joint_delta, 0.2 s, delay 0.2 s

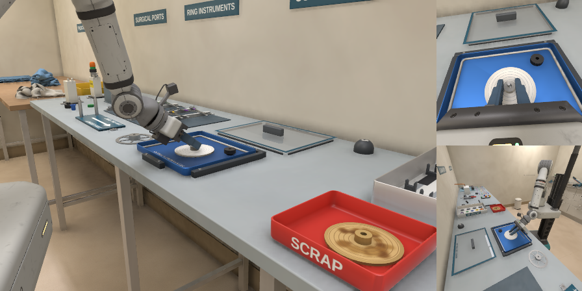R joints -59 45 111 -119 36 -27, 486 478 31, 75 24 -62, 30 -95 0, 22. Torso joints 485. Camera 294 -400 294, 28 92 -29, 96 -29 -1

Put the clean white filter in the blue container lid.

R500506499495502506515
